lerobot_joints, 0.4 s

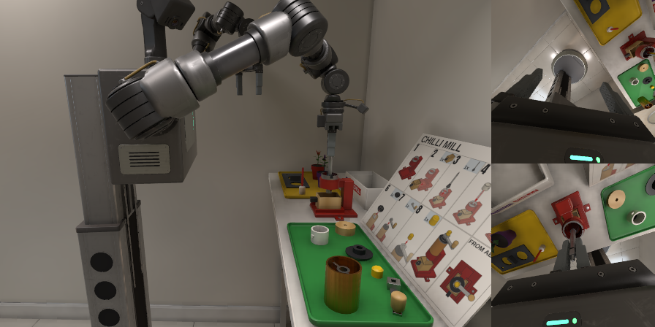R joints 120 -7 -118 73 -68 37 5, 561 1 198, 0 0 -100, -26 -97 0, 11. L joints 163 36 -114 128 -71 58 -148, 326 239 385, 0 0 -100, 52 -85 0, 110. Torso joints 739. Camera 240 -866 364, 6 97 -22, 100 -7 -1
{"right_j1.pos": 119.9, "right_j2.pos": -6.6, "right_j3.pos": -117.8, "right_j4.pos": 73.4, "right_j5.pos": -68.3, "right_j6.pos": 37.1, "right_j7.pos": 4.7, "right_grip.pos": 10, "left_j1.pos": 162.6, "left_j2.pos": 35.8, "left_j3.pos": -113.9, "left_j4.pos": 128.5, "left_j5.pos": -70.6, "left_j6.pos": 58.0, "left_j7.pos": -148.5, "left_grip.pos": 100, "t1.pos": 739.3}

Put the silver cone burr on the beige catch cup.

{"right_j1.pos": 119.3, "right_j2.pos": -6.5, "right_j3.pos": -117.7, "right_j4.pos": 73.7, "right_j5.pos": -68.1, "right_j6.pos": 36.4, "right_j7.pos": 4.9, "right_grip.pos": 0, "left_j1.pos": 162.6, "left_j2.pos": 35.9, "left_j3.pos": -113.9, "left_j4.pos": 128.5, "left_j5.pos": -70.7, "left_j6.pos": 58.0, "left_j7.pos": -148.5, "left_grip.pos": 100, "t1.pos": 739.3}
